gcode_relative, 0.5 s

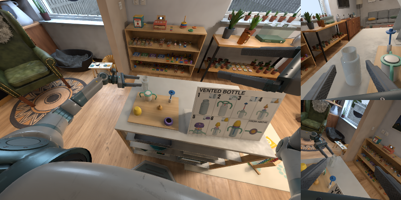R 511 -182 434, 62 71 -32, 78 -56 27, 128. L 705 263 96, 48 -83 -30, -87 -50 0, 80. Base. Camera 129 18 622, 61 16 -78, 25 -97 0

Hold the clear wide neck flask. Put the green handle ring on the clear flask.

T1 G91 G1 X0.2 Y0.0 Z-0.1
T2 G91 G1 X0.8 Y0.3 Z0.1
M100 (base) -12.3 77.5 0.0
